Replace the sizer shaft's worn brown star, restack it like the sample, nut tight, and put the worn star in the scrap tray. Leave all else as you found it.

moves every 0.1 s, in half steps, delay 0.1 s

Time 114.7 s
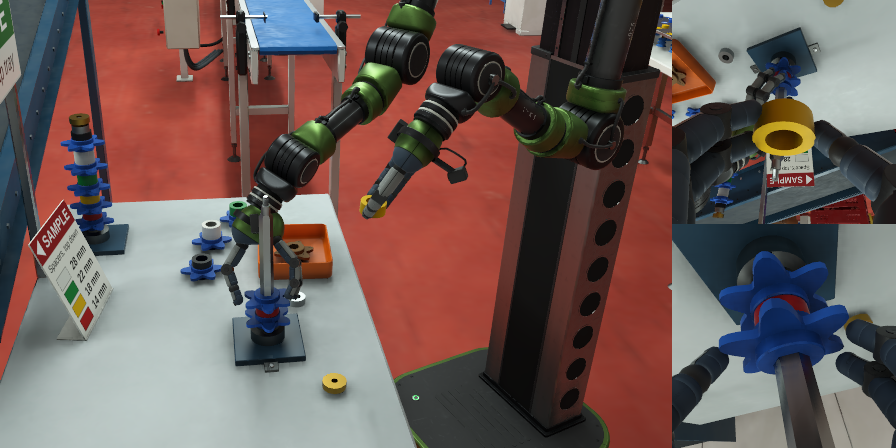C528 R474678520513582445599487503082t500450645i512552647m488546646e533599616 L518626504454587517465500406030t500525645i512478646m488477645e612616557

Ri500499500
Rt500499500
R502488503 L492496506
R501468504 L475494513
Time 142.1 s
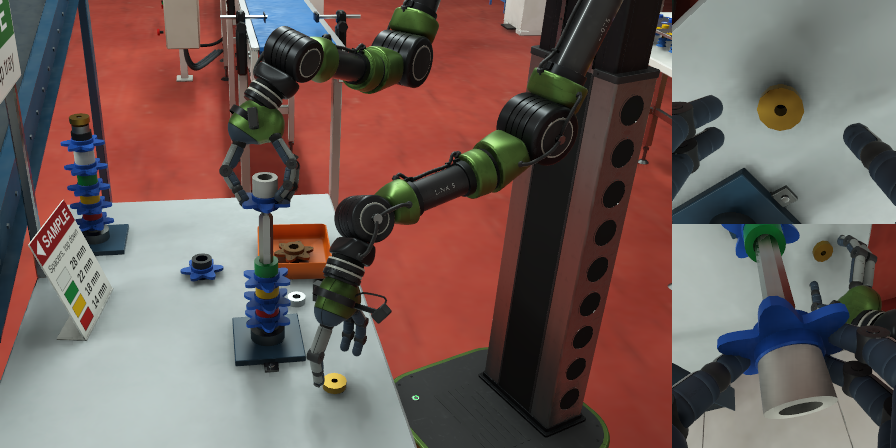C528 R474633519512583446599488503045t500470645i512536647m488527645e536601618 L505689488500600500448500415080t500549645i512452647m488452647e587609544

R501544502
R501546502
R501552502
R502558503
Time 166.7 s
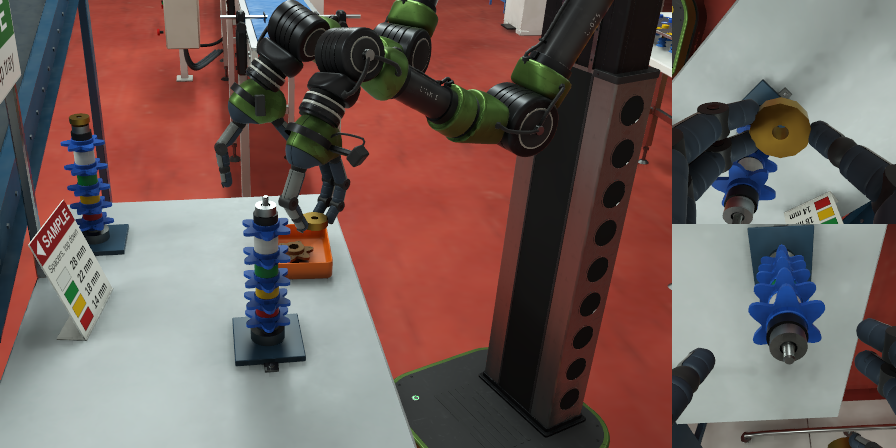C528 R473626528506597478598499520094t500444645i512555646m488555646e534596610 L493625492500600500433500426030t500523644i512476646m488477646e577604541

R489508617469514497500 L432494608500534500500
R500528615469514497500 L439500598501530502500
R511544610469514497500 L448500583501526502500
R518556599471514496500 L460502565501516502500
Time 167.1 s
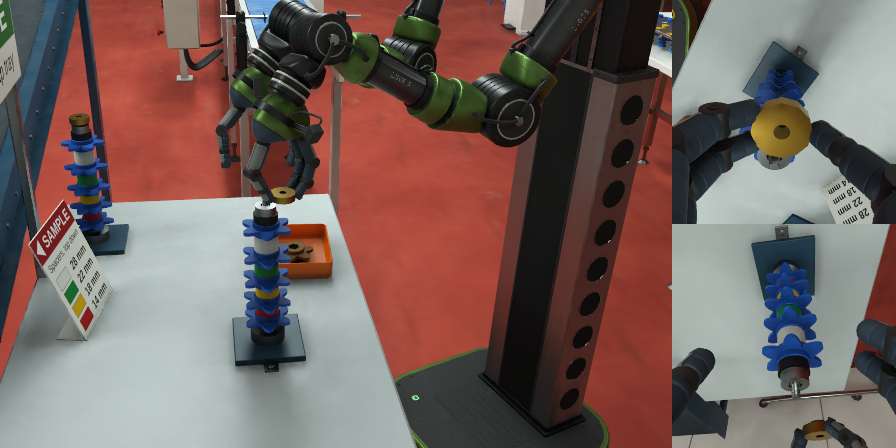C528 R471629550504590457599501511094t500444645i512555646m488555646e542610634 L480625512500600500419500442030t500524645i512477646m488478646e571602547

R521558593472514498500 L472504547
R520550574477512499500 L483504529
R516536555482508498500 L490500517
R509520530 L494498509
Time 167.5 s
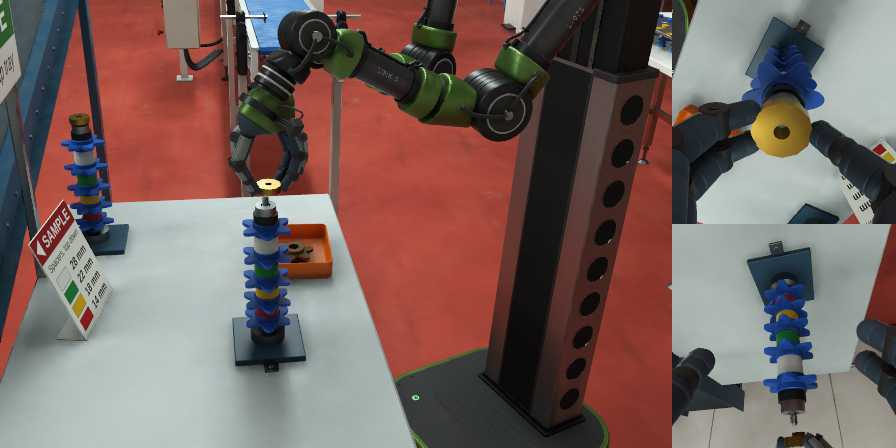C528 R474637563502584445600500504094t500444645i512555646m488555646e552615647 L476625518500600500417500444030t500524645i512477646m488478646e569601549

L497498507
hold
hold
hold
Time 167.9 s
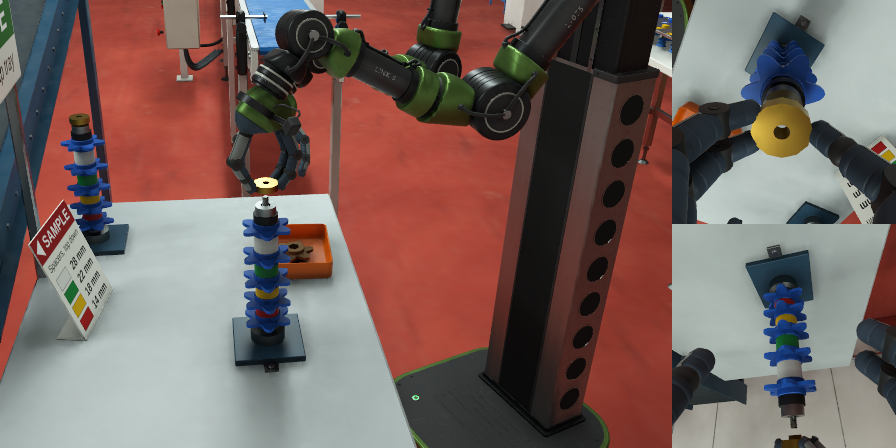C528 R474639565502582442600500503094t500444645i512555646m488555646e556616651 L475625519500600500417500444030t500524645i512477646m488478646e568601549

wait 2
L503498500
R502500499
R503500498 L504498499
hold
R503498500
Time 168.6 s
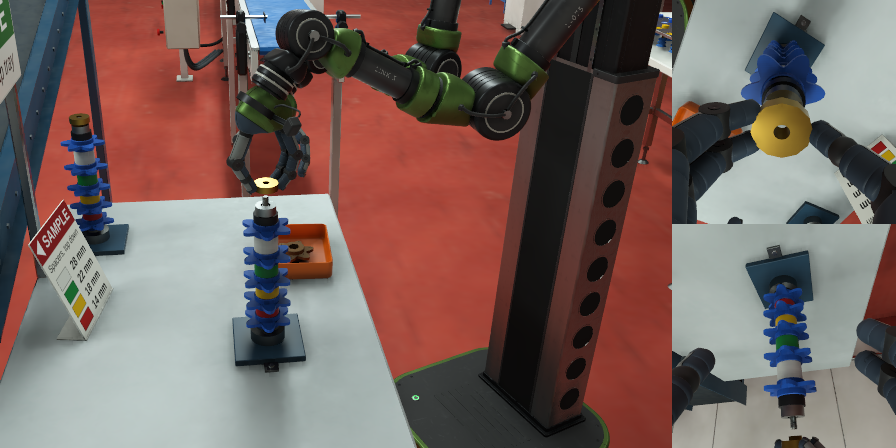C528 R474639565502582443600500503094t500444645i512555646m488555646e556616651 L475625519500600500417500444030t500524645i512477646m488478646e568601549

hold
hold
L501500502
L498504501
L498508501
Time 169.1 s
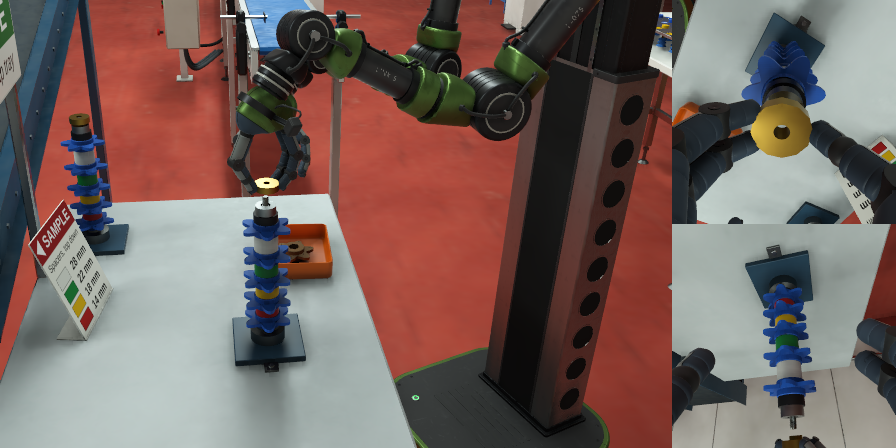C528 R474639565502582443600500503094t500444645i512555646m488555646e556616651 L475626519500600500417500444030t500524645i512477646m488478646e568601549

L500508503
L501510502
L501510502
L503510500
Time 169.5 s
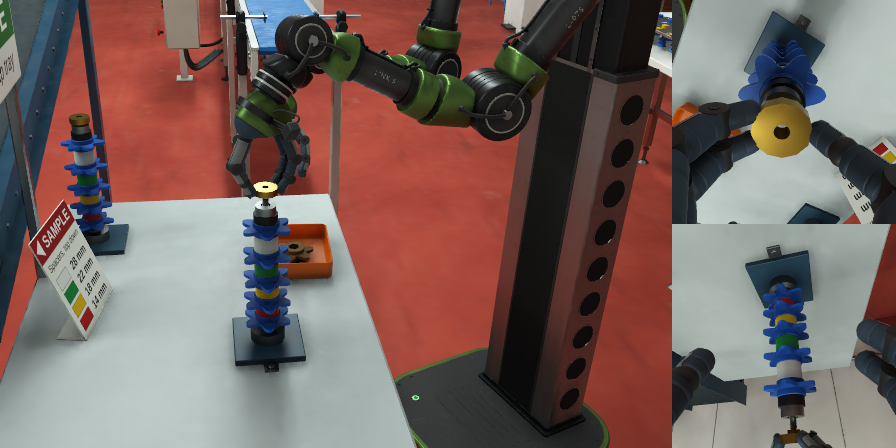C528 R474639565502582443600500503094t500444645i512555646m488555646e556616651 L475628520500600500417500444030t500524645i512477646m488478646e569601550

L503510500
L503510500
L503510500
L503508500
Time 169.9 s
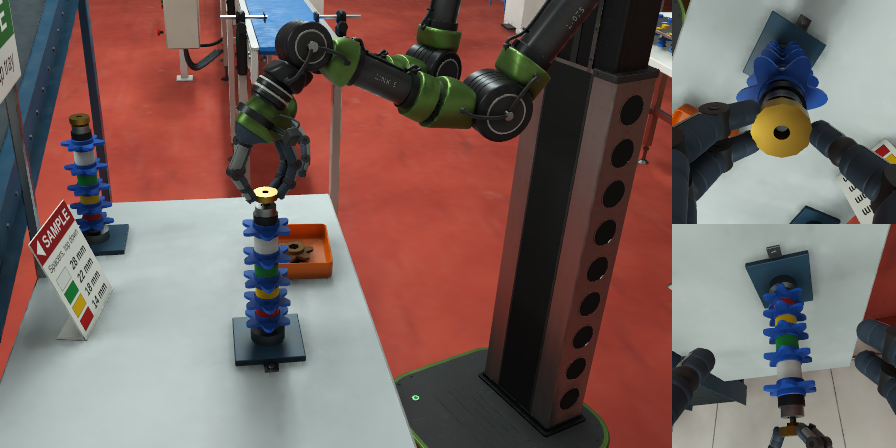C528 R474639565502582443600500503094t500444645i512555646m488555646e556616651 L475630520500600500417500444030t500524645i512477646m488478646e569601550

L503498500
hold
hold
hold
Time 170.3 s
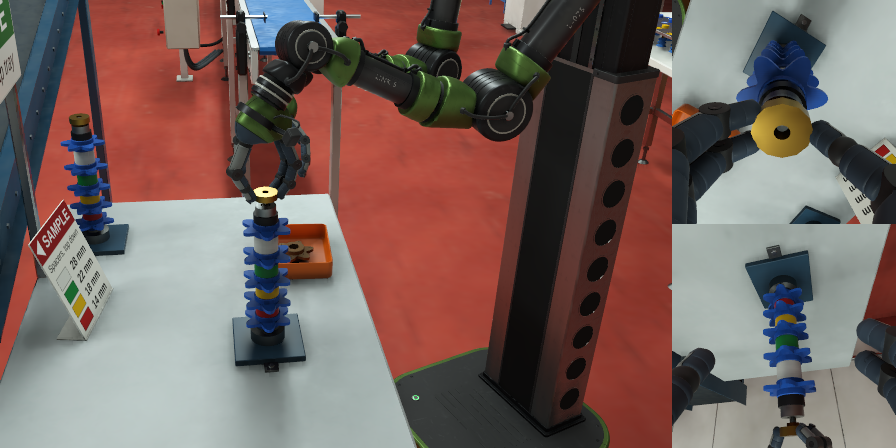C528 R474639565502582443600500503094t500444645i512555646m488555646e556616651 L475630520500600500417500445030t500524645i512477646m488478646e569601550

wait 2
Li500512497m500511497
Lt500493498i500506498m500505498
Lt500501500i500499500m500499500
Lt500502500i500498500m500498500
Lt500503500i500498500m500498500
Lt500503500i500497500m500497500
Lt500508500i500492500m500491500
Lt500516500i500484500m500483500
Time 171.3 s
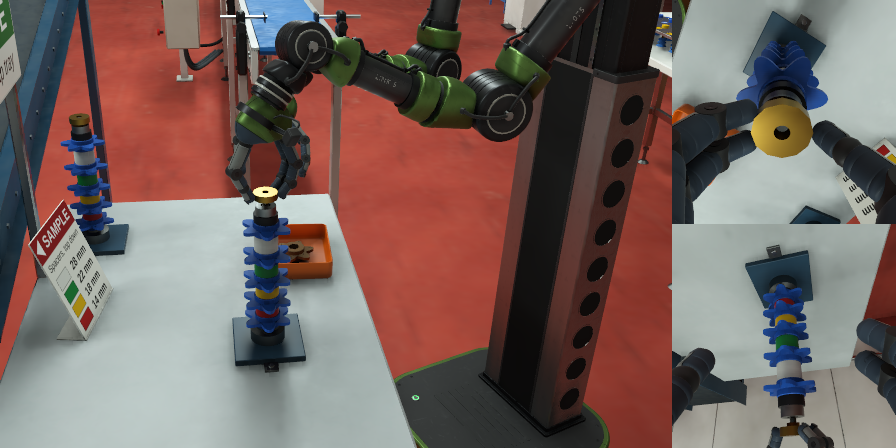C528 R474639565502582443600500503094t500444645i512555646m488555646e556616651 L475630520500600500417500444037t500528645i512474646m488475646e569601550

Lt500522500i500477500m500477500
Lt500525500i500473500m500473500
Lt500521500i500478500m500478500
hold
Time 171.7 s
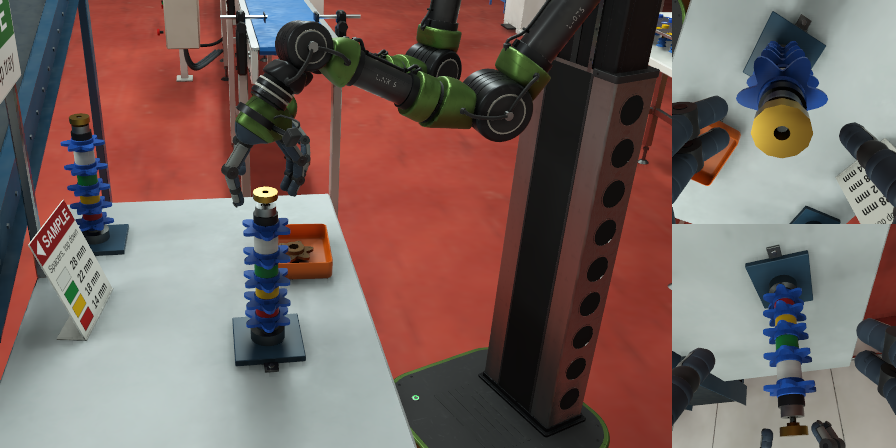C528 R474639565502582443600500503094t500444645i512555646m488555646e556616651 L475630519500600500417500444091t500554646i512447647m488447647e569601550

hold
hold
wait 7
L509502506
L521506512
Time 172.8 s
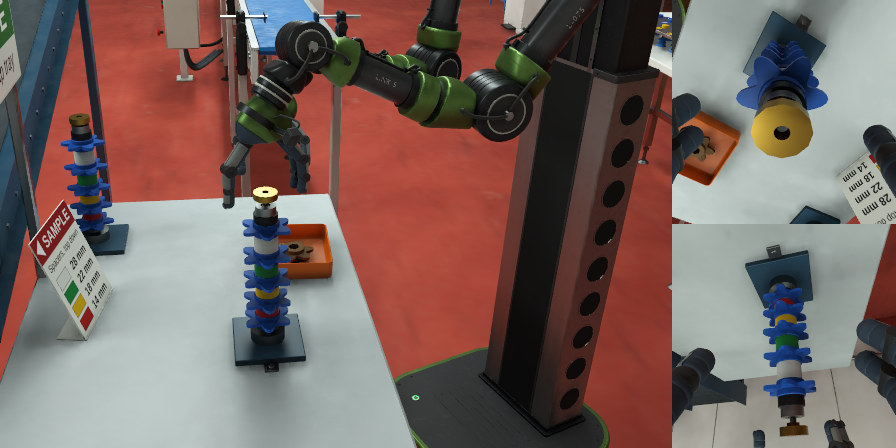C528 R474639565502582443600500503094t500444645i512555646m488555646e556616651 L475630520500600500417500444108t500563646i512438647m488438647e569601550

L533510519
L536510521
L532506529
L524504542
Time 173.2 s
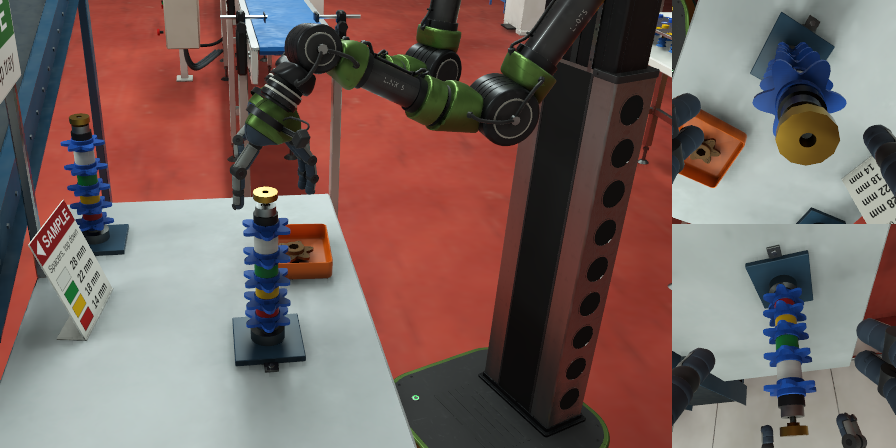C528 R474639565502582442600500503094t500444645i512555646m488555646e556616651 L480631523500600500417500444108t500563646i512438647m488438647e575605552

L520500550
L515500550
L524500542
L535500532t500496501
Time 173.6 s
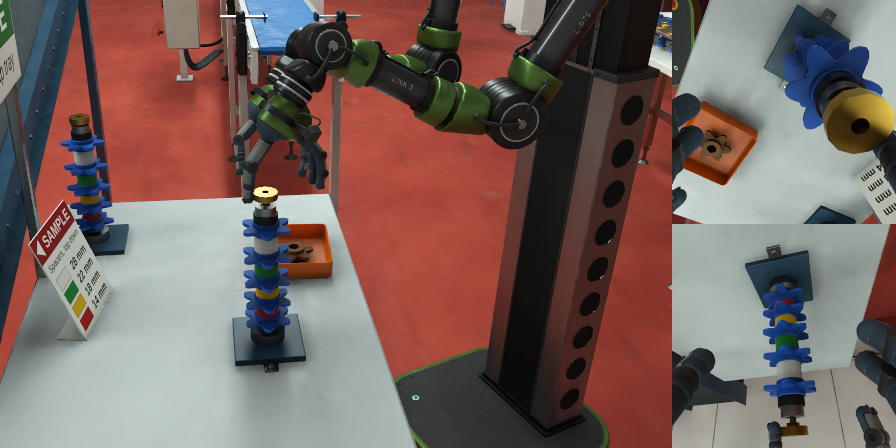C528 R474639565502582443600500503094t500444645i512555646m488555646e556616651 L482632531500600500417500445112t500567645i512438647m488438647e578607555

L545498515t500495501
L549498497t500494501
L547498480t500493501
L541500461499496498500
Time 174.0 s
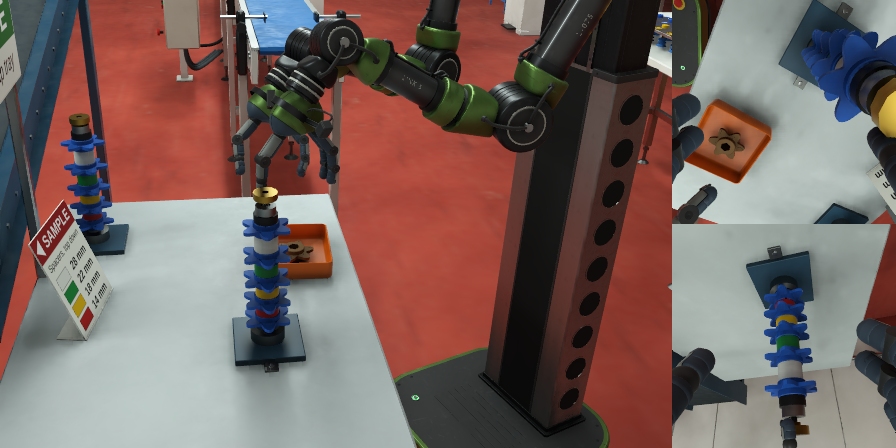C528 R474639565502582442600500503094t500444645i512555646m488555646e556616651 L487632535499600500416500446110t500565645i512438647m488438647e582609557

L530502449
L517504447t500505499
L497502451t500507499
L480500458t500509499
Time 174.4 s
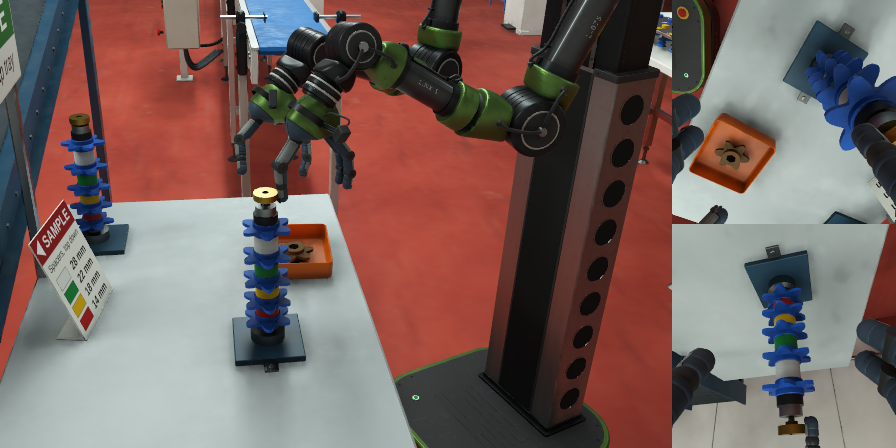C528 R475639565502582442600500503094t500444645i512555646m488555646e555616650 L494632528500600500416500446100t500555646i512438647m488438647e586610555

L468498471t500510499
L458496488t500510498
L457496505t500508498
L460498520
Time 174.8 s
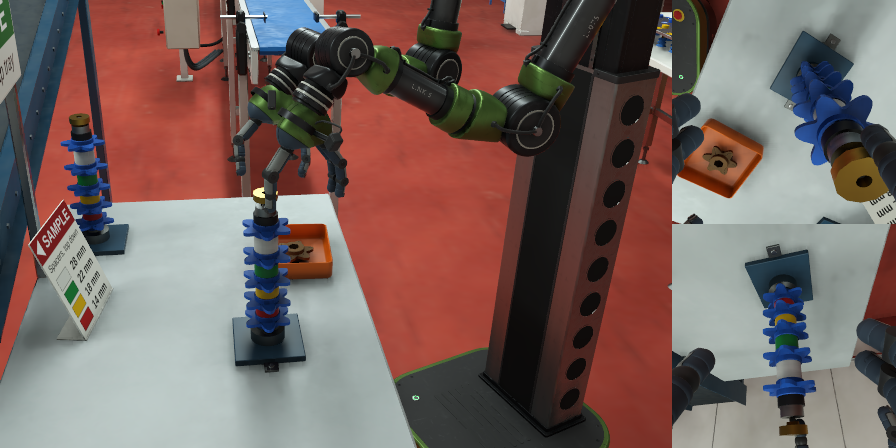C528 R474639564502582443600500503094t500444645i512555646m488555646e555616650 L489632522500600500417500444108t500563646i512438647m488438647e581608552

L470498531
L479498536t500499500
L491498540t500498500
L505498543t500496501
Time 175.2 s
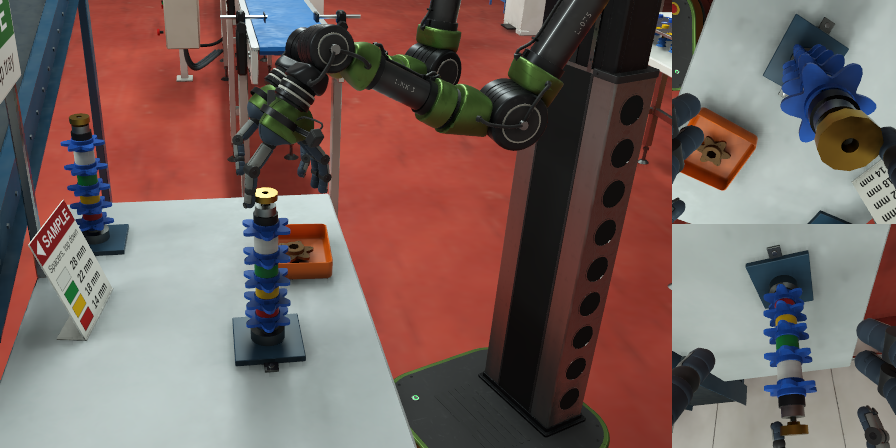C528 R474639565502582443600500503094t500444645i512555646m488555646e556616651 L483632526500600500417500445114t500569644i512438647m488438647e577606553

L521498537t500496501
L534498528t500495502
L544500514t500493502
L547500497t500492502
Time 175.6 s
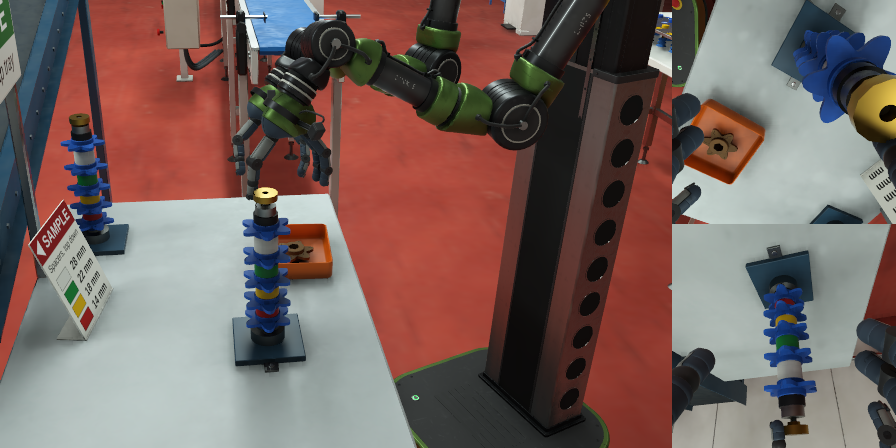C528 R474639565502582443600500503094t500444645i512555646m488555646e556616651 L484632533500600500416500445114t500569644i512438647m488438647e579608556

L547500480t500492502
L542500463t500494501
L532502448
L517504444t500504499
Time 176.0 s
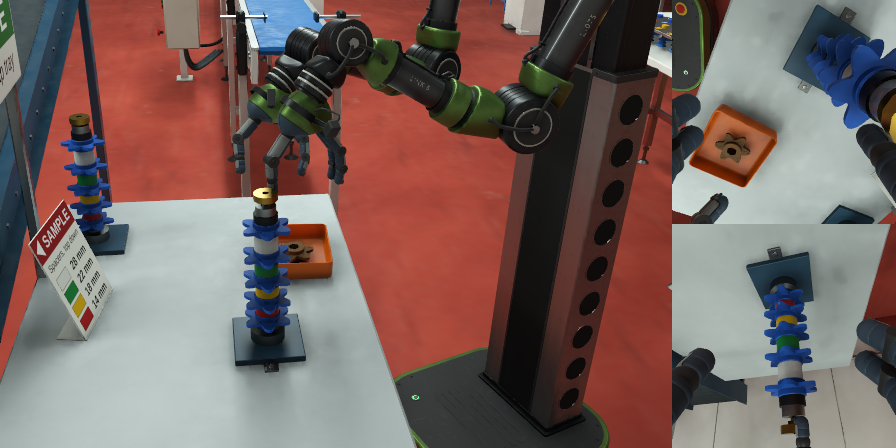C528 R474639566502582442600500503094t500444645i512555646m488555646e556616651 L491631533499600500415499447101t500556647i512438647m488438647e585610556

L499502450t500506499
L482500457t500508499
L468498471t500509498
L459498487t500510498
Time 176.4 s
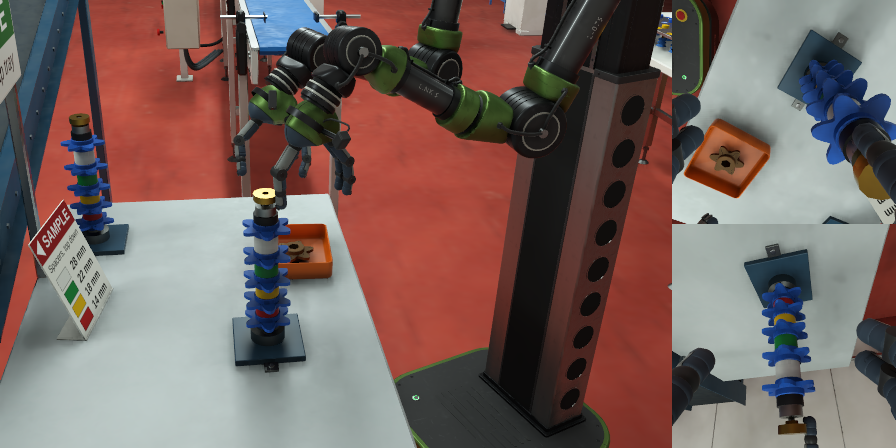C528 R474639564502582443600500503094t500444645i512555646m488555646e555616650 L492632523500600500417500445103t500558647i512438647m488438647e583609553

L457496505t500508498
L462496519t500506499
L470496531
L479498536
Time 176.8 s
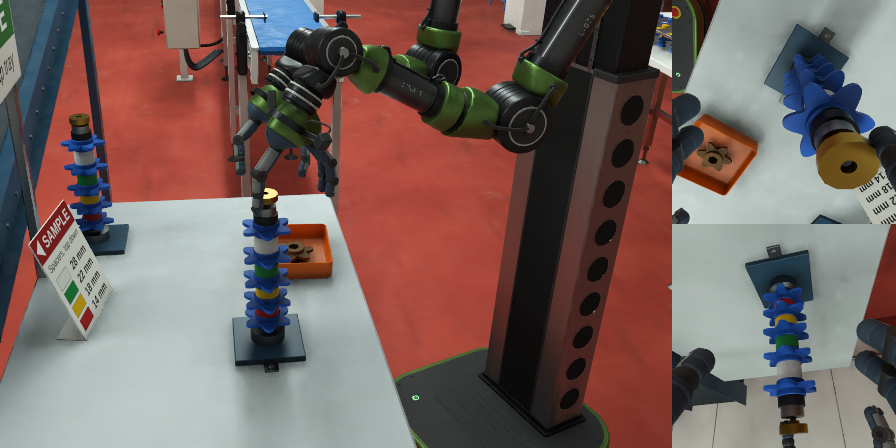C528 R474639565502582443600500503094t500444645i512555646m488555646e555616650 L485632523500600500417500444112t500567644i512438647m488438647e578607553

L491498540t500498500
L504500544t500496501
L519500538t500496501
L532498529t500495501
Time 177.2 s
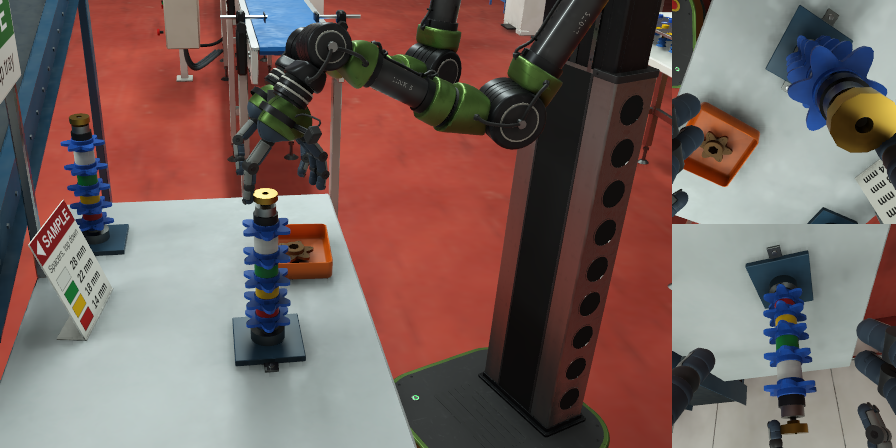C528 R474639565502582442600500503094t500444645i512555646m488555646e556616651 L483632530500600500417500445113t500568644i512438647m488438647e577607555

L544498514t500494502
L549498497t500493502
L547498480t500493502
L541500461t500494501
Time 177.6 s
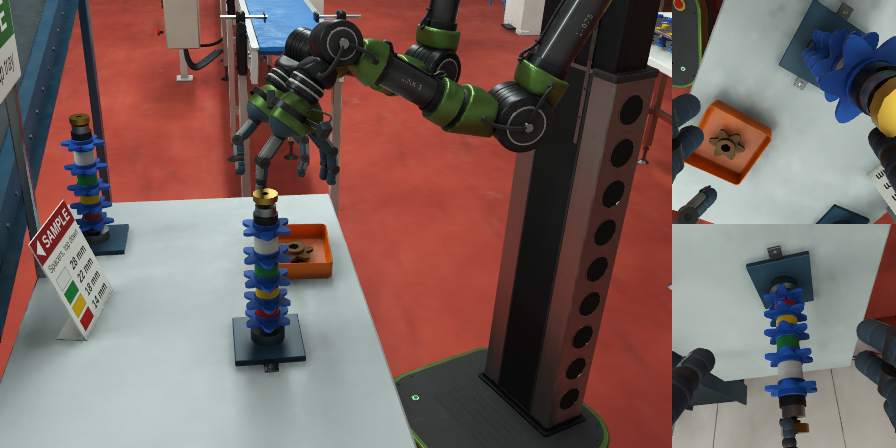C528 R474639565502582442600500503094t500444645i512555646m488555646e556616651 L487632535500600500416500446111t500566645i512438647m488438647e582609557

L532502448
L519504443t500504499
L499502450t500506499
L482500457t500508498
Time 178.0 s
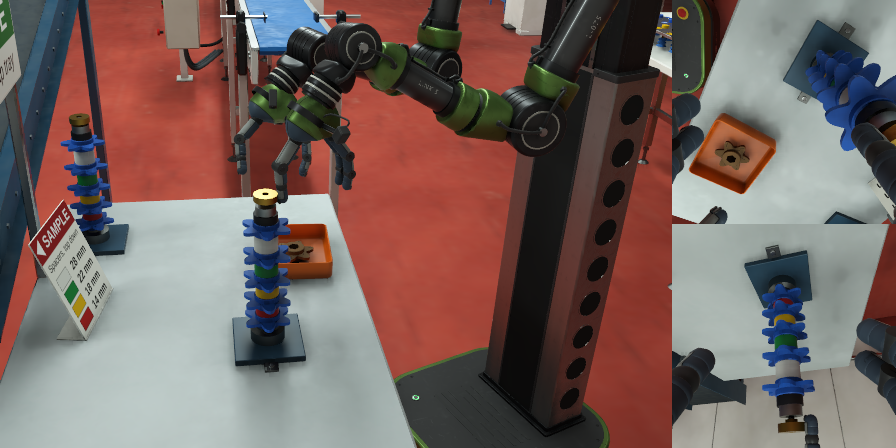C528 R475639565502582442600500503094t500444645i512555646m488555646e555616650 L494632528500600500416500446100t500555647i512438647m488438647e586610555

L468498471t500509498
L459498487t500509498
L457496505t500508498
L462496519t500506499
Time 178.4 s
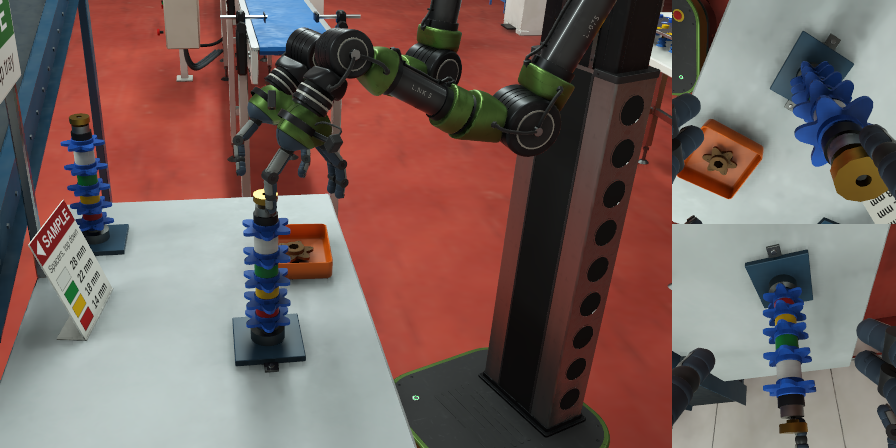C528 R474639564502582443600500503094t500444645i512555646m488555646e555616650 L488633522500600500417500444108t500563645i512438647m488438647e580608552

L470496531
L479498536
L491498540t500498501
L503498542t500496501
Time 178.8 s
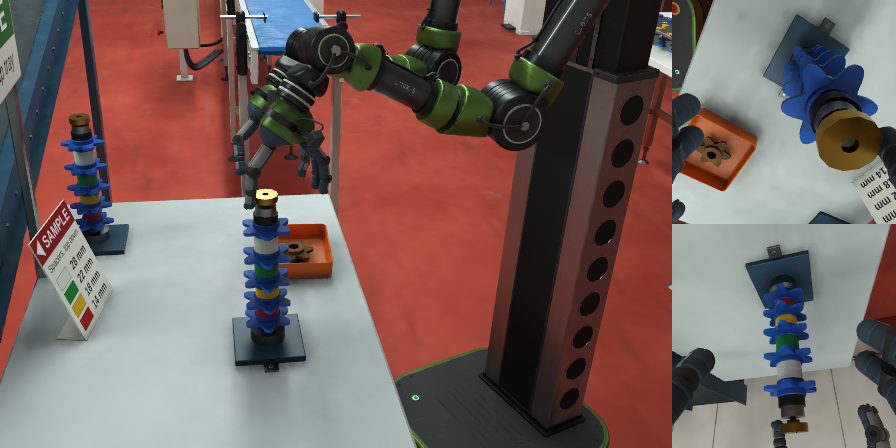C528 R474639565502582443600500503094t500444645i512555646m488555646e556616651 L483632527500600500417500445114t500569644i512438647m488438647e577606554

L519500538t500495501
L532498529t500495501
L534500518t500493501
L527498508t500493502
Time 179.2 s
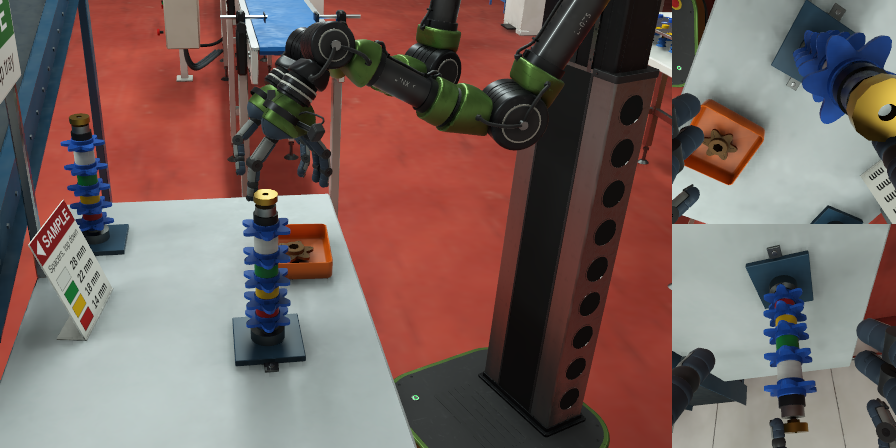C528 R474639565502582442600500503094t500444645i512555646m488555646e556616651 L484632533500600500416500445113t500568644i512438647m488438647e579608556

Lt500493502
Lt500495501
hold
hold
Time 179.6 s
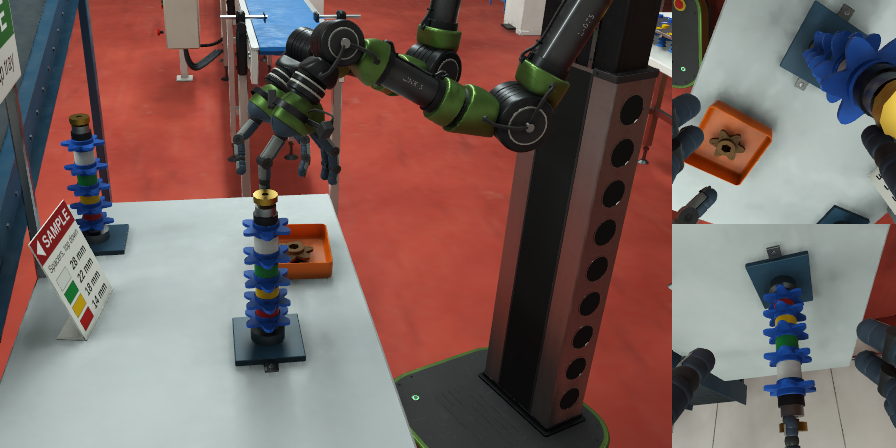C528 R474639565502582442600500503094t500444645i512555646m488555646e556616651 L487632535500600500416500446106t500561646i512438647m488438647e581609557

hold
L516502489t500501500
L531502481t500502500
L537502469t500503500
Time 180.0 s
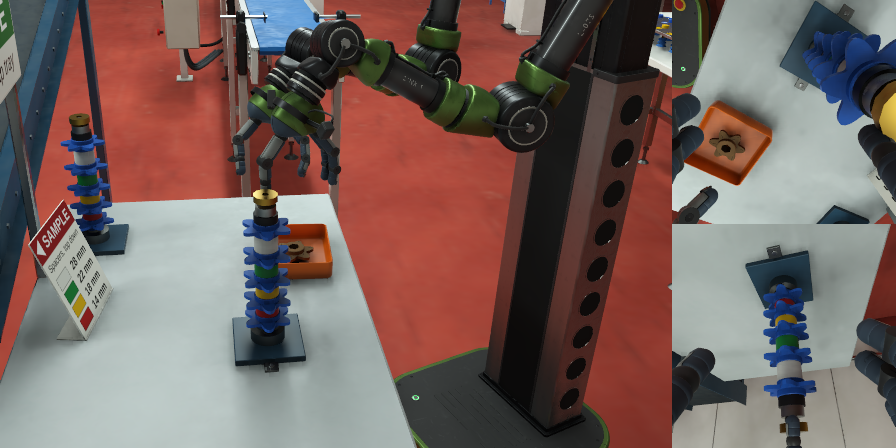C528 R474639565502582442600500503094t500444645i512555646m488555646e556616651 L488632534500600500416500446104t500559646i512438647m488438647e582609557

L533500460t500505499
L523500452t500507499
L509500450t500510498
L490500451t500511498
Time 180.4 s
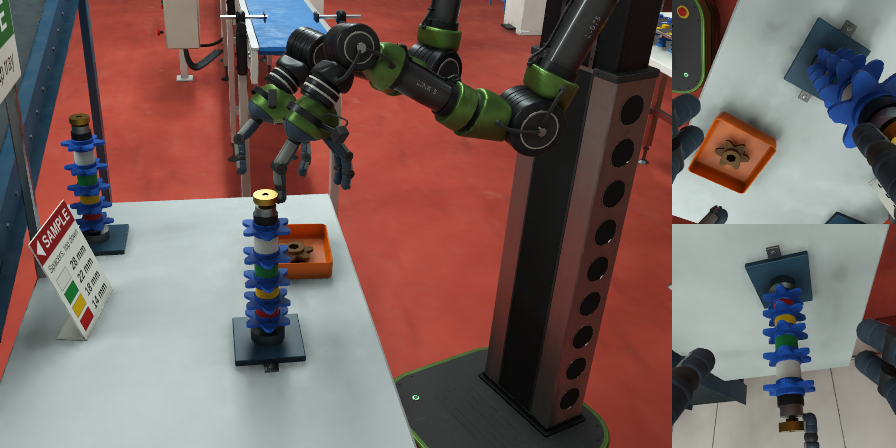C528 R475639565502582442600500503094t500444645i512555646m488555646e555616650 L493632530500600500416500446101t500556647i512438647m488438647e586611556

L474498459t500512497
L461498476t500511497
L457498494t500509497
L459496511
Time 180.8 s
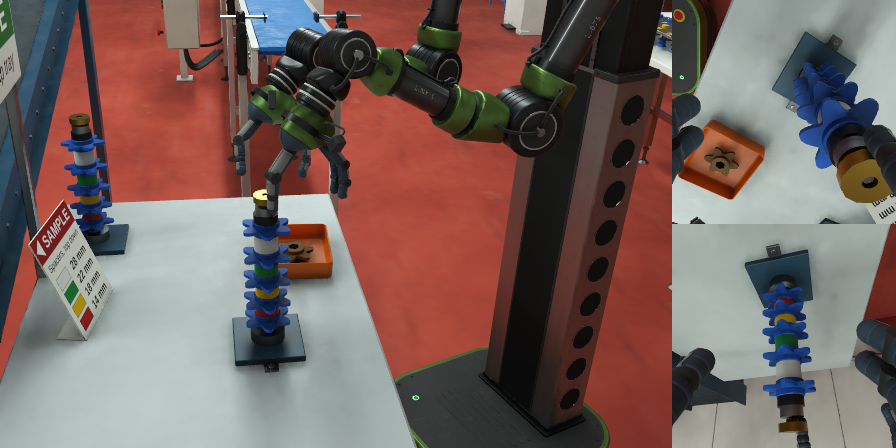C528 R474639564502582443600500503094t500444645i512555646m488555646e555616650 L490633522500600500417500444111t500566645i512438647m488438647e582609553

L467496523t500497501
L476498532t500494502
L485498535
L497498541t500495501
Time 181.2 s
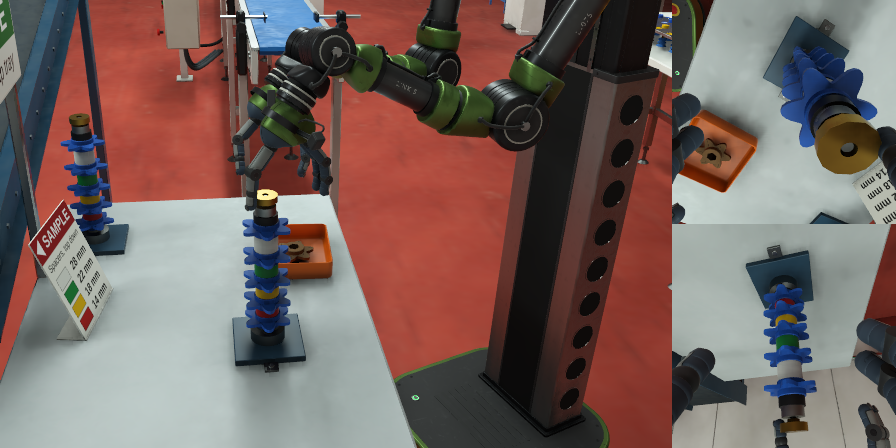C528 R474639565502582442600500503094t500444645i512555646m488555646e556616651 L483633525500600500417500445112t500567644i512438647m488438647e577607553

L511500544t500494501
L526500538
L540498526t500493502
L547498508t500493502
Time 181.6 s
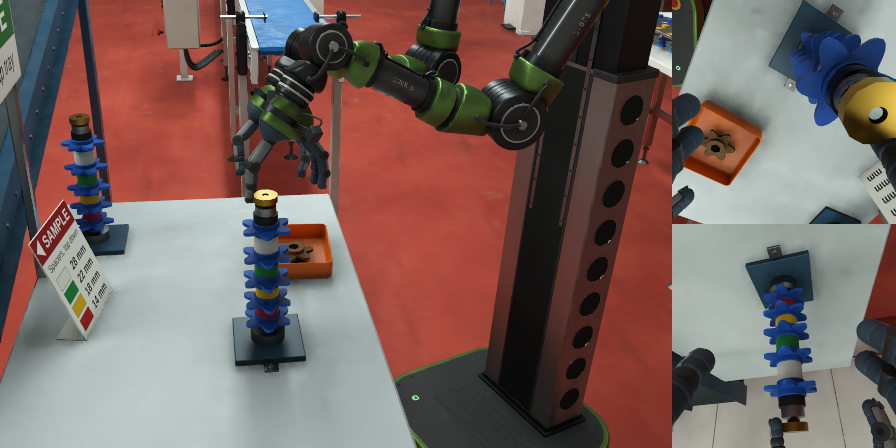C528 R474639565502582442600500503094t500444645i512555646m488555646e556616651 L484633533500600500416500445111t500566644i512438647m488438647e580608556

L548500491t500493502
L537500484
hold
Lt500502499
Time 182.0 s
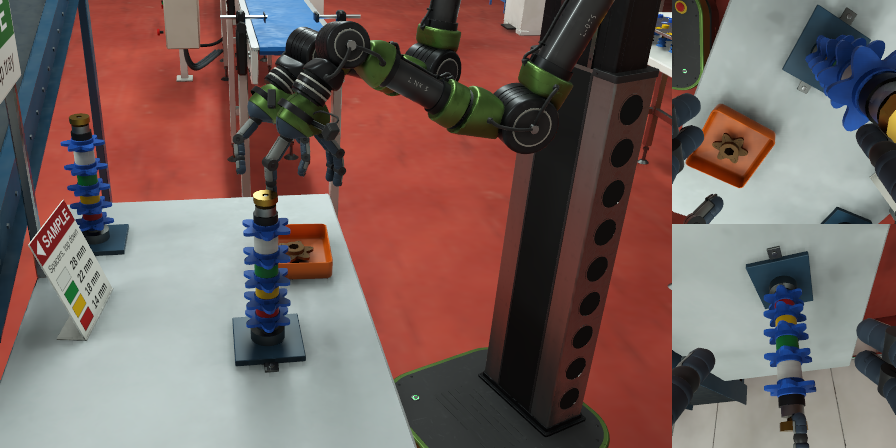C528 R474639565502582442600500503094t500444645i512555646m488555646e556616651 L490632534500600500416500446103t500558647i512438647m488438647e584610557

Lt500504499
Lt500507499
L503500493t500509498
L510500483t500510498
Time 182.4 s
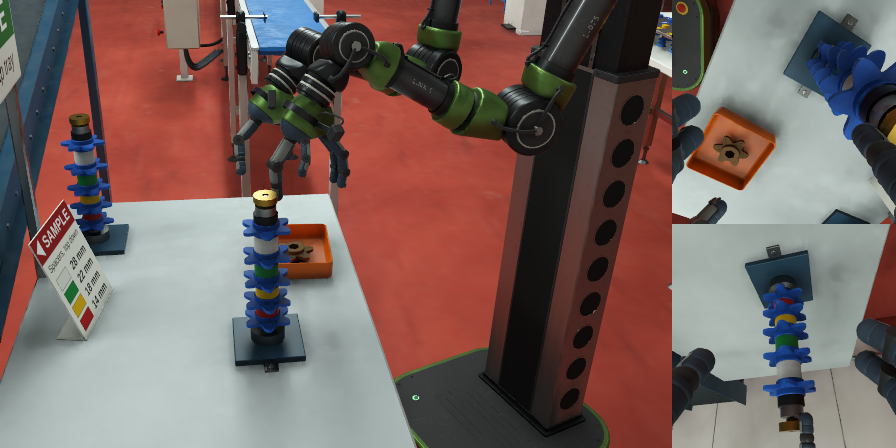C528 R474639565502582442600500503094t500444645i512555646m488555646e555616650 L491633533500600500416500445101t500556647i512438647m488438647e585610556

L515500470t500511498
L515500458t500512497
L507500451t500513497
L490500451t500515496
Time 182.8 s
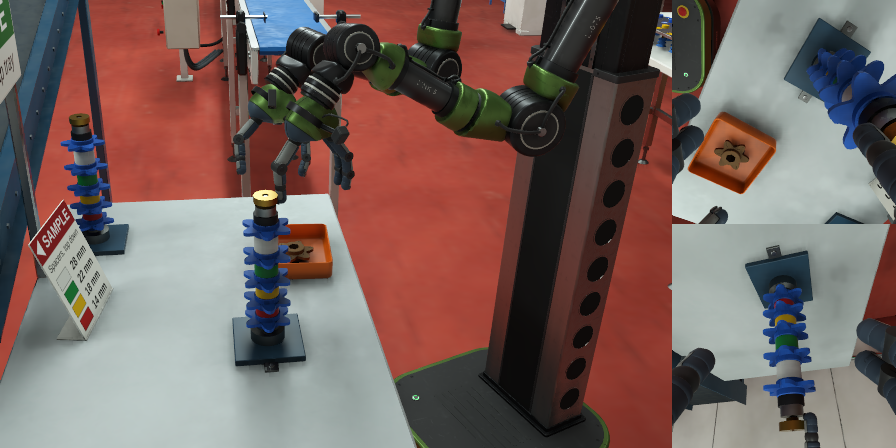C528 R474639565502582442600500503094t500444645i512555646m488555646e555616650 L493633530500600500416500445101t500556647i512438647m488438647e586611556

L476498456t500515496
L481498459t500515496
L492498464t500511497
L485498474t500497501
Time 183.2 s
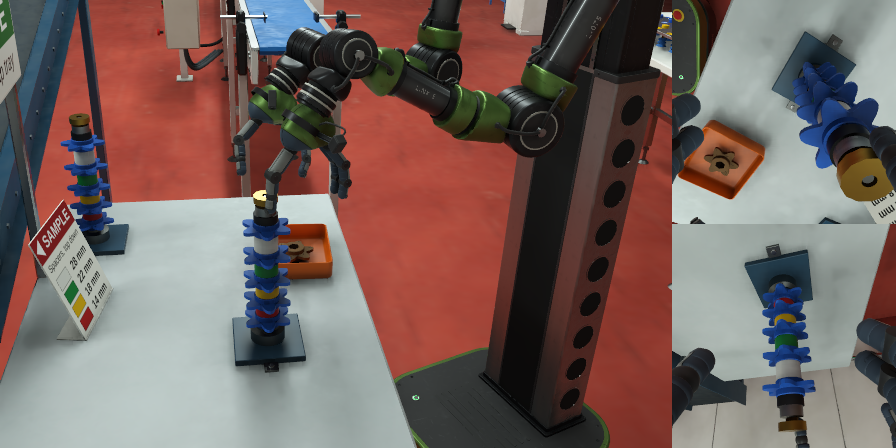C528 R474639564502582443600500503094t500444645i512555646m488555646e555616650 L491633521500600500417500444114t500569644i512438647m488438647e583609553

L463496485t500492502
L428490499t500492502
L408484508
L426486510
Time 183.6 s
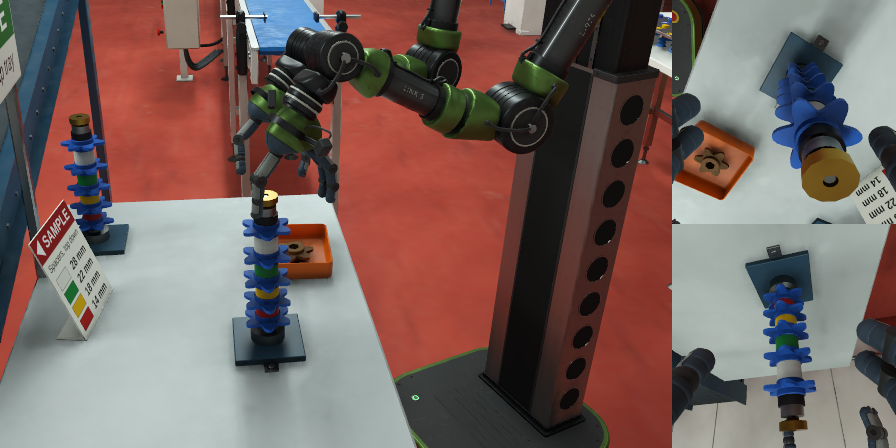C528 R474639565502582442600500503094t500444645i512555646m488555646e556616651 L485633518500600500417500445110t500565645i512438647m488438647e577606551

hold
L491496504
hold
hold
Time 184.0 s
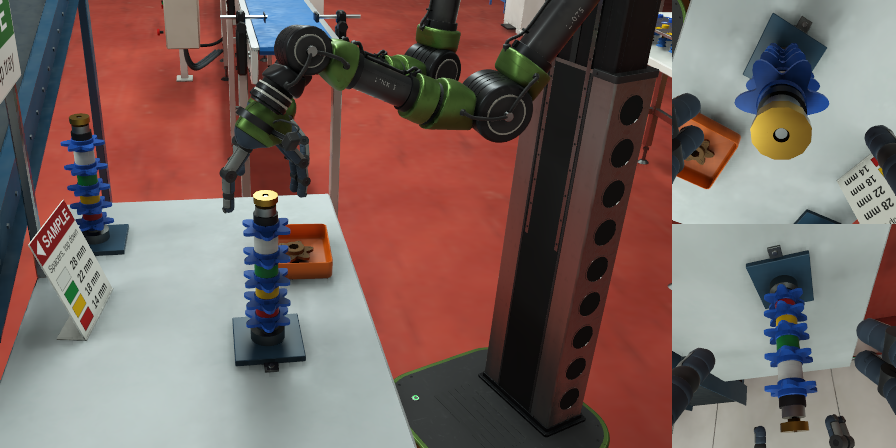C528 R474639565502582442600500503094t500444645i512555646m488555646e556616651 L475631519500600500417500445109t500564645i512438647m488438647e570602550

L504498499500486500500t500495500i500504500m500504500
L502500499500470500500t500487500i500512500m500512500
L500500500500460500500t500487500i500512500m500512500
L501498502498456501500t500487500i500512500m500512500
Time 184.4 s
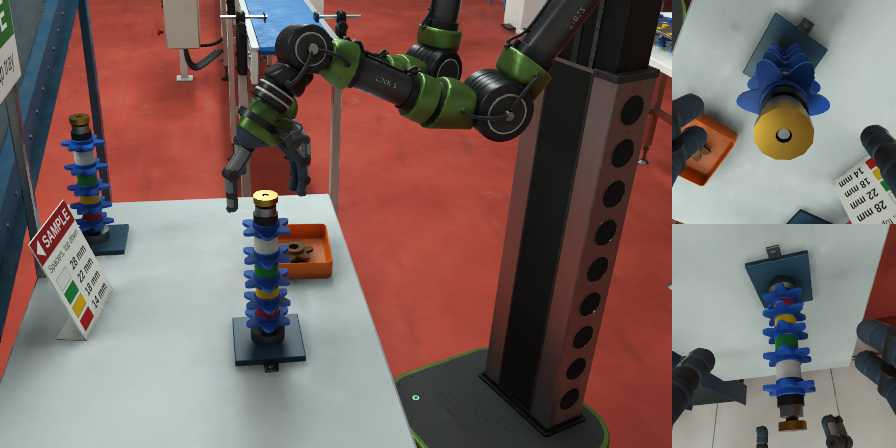C528 R474639565502582443600500503094t500444645i512555646m488555646e556616651 L475631519500600500421500439099t500559645i512443647m488443647e569601550

L503498500498456501500t500487500i500512500m500512500
L503498500500456500500t500487500i500512500m500512500
L503498500500456500500t500499500i500501500m500501500
L503498500500456500500t500494500i500505500m500505500
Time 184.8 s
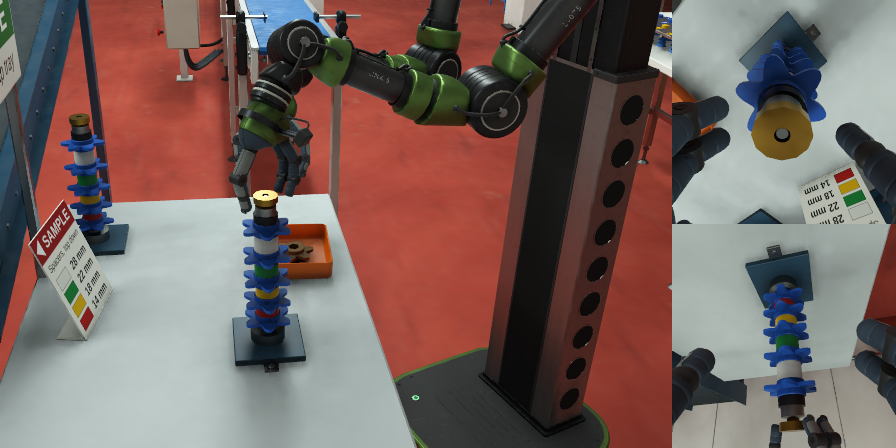C528 R474639565502582442600500503094t500444645i512555646m488555646e556616651 L475631519500600500440500420067t500542645i512458647m488458647e567600551

L503498500500456500500t500496500
L503498500500456500500i500505500m500505500
L503498500500456500500t500497500
L503498500500456500500t500490498i500507499m500507499
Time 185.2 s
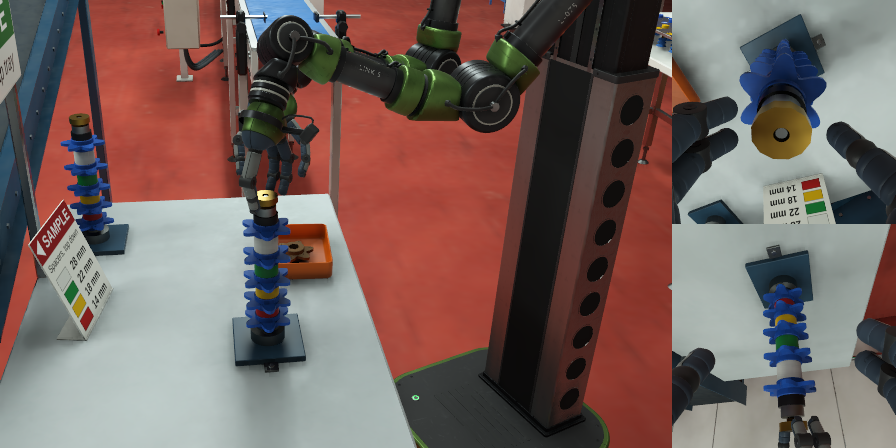C528 R474639565502582443600500503094t500444645i512555646m488555646e556616651 L475631519500600500464500407058t500537645i512462647m488462647e564598552

L503498500500456500500t500497500i500502500m500502500
L503498500499456498500t500503500
L503498500499456498500
L503498500500458500500m500499500
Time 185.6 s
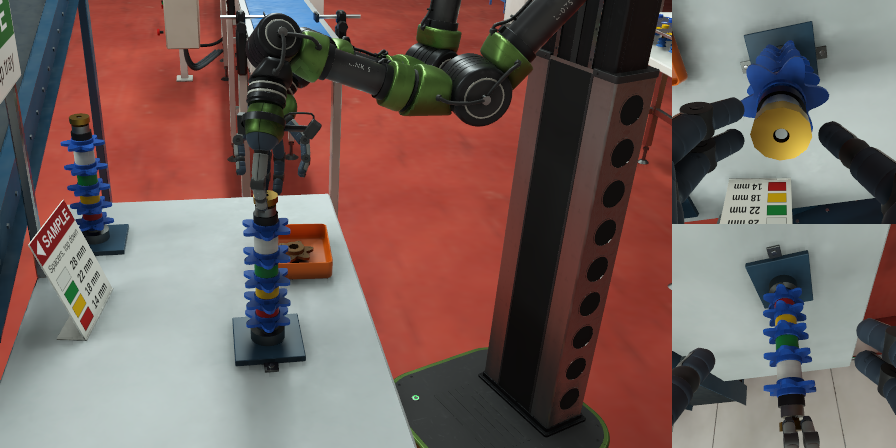C528 R474639565502582442600500503094t500444645i512555646m488555646e556616651 L475631519500600500491500400051t500533645i512466646m488466646e560595552

L503498500500458500500
L503498500500460500500
L503498500500470500500
hold
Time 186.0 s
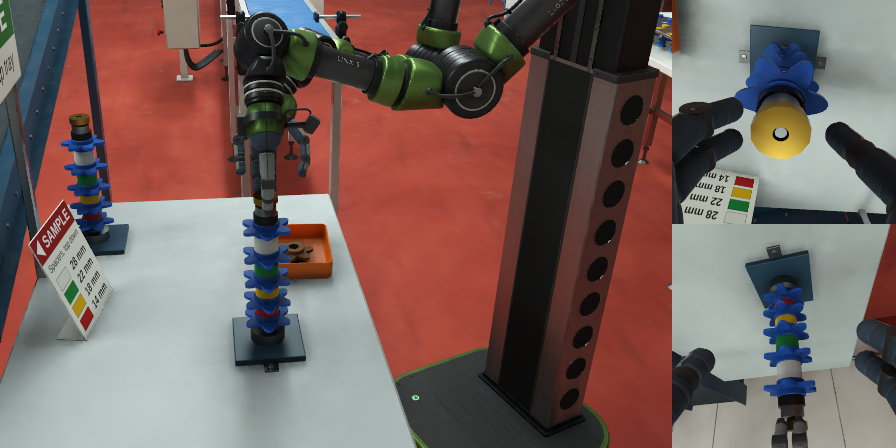C528 R474639565502582442600500503094t500444645i512555646m488555646e556616651 L475631519500600500517500401055t500537645i512465647m488465647e556592552

hold
hold
hold
Lt500492501i500508500m500508500
Lt500488501i500512500m500512500
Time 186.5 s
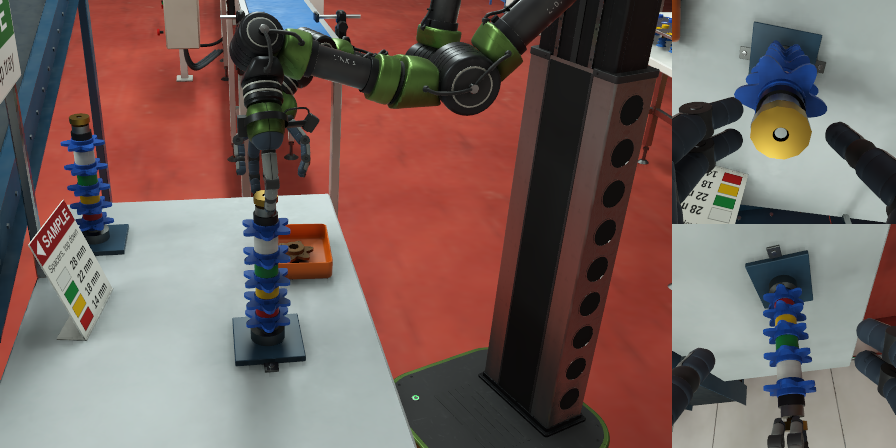C528 R474639565502582442600500503094t500444645i512555646m488555646e556616651 L475631519500600500524500403052t500535645i512467647m488466647e555591551

Lt500488500i500512500m500512500
Lt500488500i500512500m500512500
Lt500492498i500506499m500506499
Lt500481492i500514495m500514495
